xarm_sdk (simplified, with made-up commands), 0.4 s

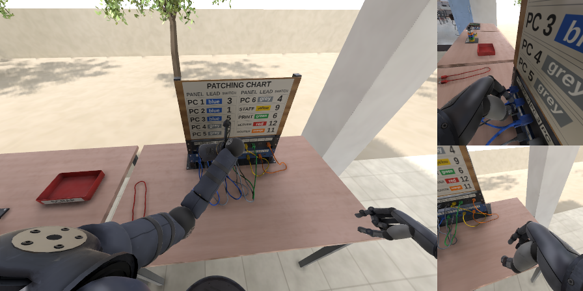R 440 -328 997, 8 64 -77, 99 -13 0, 17, tips 15 24 124, 15 70 125, 6 43 74, -10 40 66, -21 39 60. L 599 261 967, 58 29 -76, 44 -90 0, 0, tips 13 -40 124, 16 -57 126, 6 -45 63, -10 -43 56, -22 -42 51. Base. Head 20 42. Camera 122 27 1472, 70 25 -66, 34 -94 0
right.set_servo_cartesian([440.4, -328.1, 996.6, -179.9, -40.1, 82.6])
right.set_gripper_position(154)
right.move_thumb(15.1, 24.2, 124.4)
right.move_index(14.9, 69.8, 125.3)
right.move_middle(5.9, 43.4, 73.8)
right.move_ring(-9.6, 39.9, 66.0)
right.move_little(-21.3, 39.2, 59.8)
left.set_servo_cartesian([599.2, 261.1, 967.3, -179.8, -40.6, 25.9])
left.set_gripper_position(0)
left.move_thumb(13.3, -40.2, 123.6)
left.move_index(15.9, -56.5, 125.7)
left.move_middle(6.1, -44.9, 63.0)
left.move_ring(-10.1, -42.7, 56.0)
left.move_little(-21.8, -41.6, 51.1)
base.move(0.0, 0.0, 0.0)
head.move(19.9, 41.9)

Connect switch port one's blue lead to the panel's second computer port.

right.set_servo_cartesian([445.8, -298.8, 999.4, -179.6, -39.9, 88.5])
right.set_gripper_position(149)
right.move_thumb(15.0, 24.3, 124.4)
right.move_index(14.8, 69.6, 125.1)
right.move_middle(5.7, 43.7, 74.1)
right.move_ring(-9.7, 40.4, 65.7)
right.move_little(-21.1, 39.3, 59.9)
left.set_servo_cartesian([589.0, 258.1, 976.3, -179.8, -40.8, 21.9])
left.set_gripper_position(170)
left.move_thumb(15.6, -21.5, 124.5)
left.move_index(15.2, -71.9, 124.9)
left.move_middle(6.2, -43.3, 74.0)
left.move_ring(-10.1, -40.7, 64.0)
left.move_little(-21.6, -39.1, 56.5)
base.move(0.8, 0.0, 0.0)
